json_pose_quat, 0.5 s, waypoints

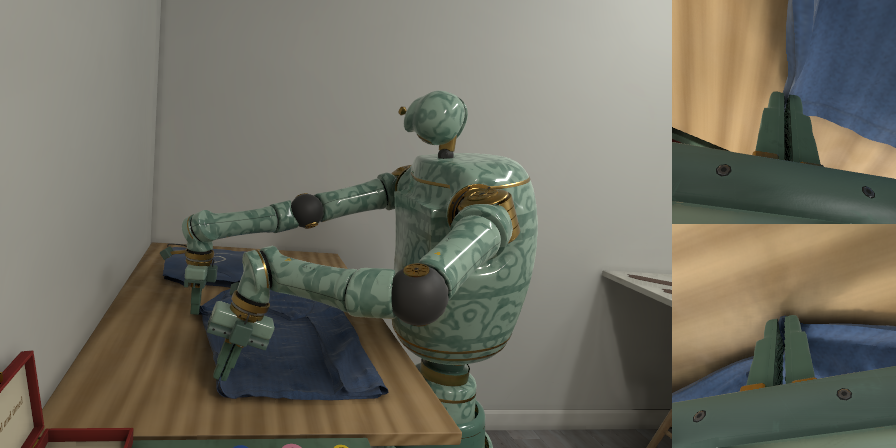R 648 -103 822, 1 -1 -100, -8 -100 1, 5. L 575 273 847, 29 1 -96, -96 0 -29, 3. Base. Camera 584 1171 1319, -20 -96 -19, -98 19 11
{"right": {"position": [0.648, -0.103, 0.822], "rotation": [0.007, 0.999, -0.042, 0.006], "gripper": 0.005}, "left": {"position": [0.575, 0.273, 0.847], "rotation": [0.106, -0.698, 0.700, -0.102], "gripper": 0.003}, "base": [0.000, 0.000, 0.000]}

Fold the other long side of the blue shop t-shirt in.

{"right": {"position": [0.639, -0.119, 0.853], "rotation": [-0.021, 0.988, -0.153, 0.001], "gripper": 0.000}, "left": {"position": [0.574, 0.273, 0.847], "gripper": 0.001}}
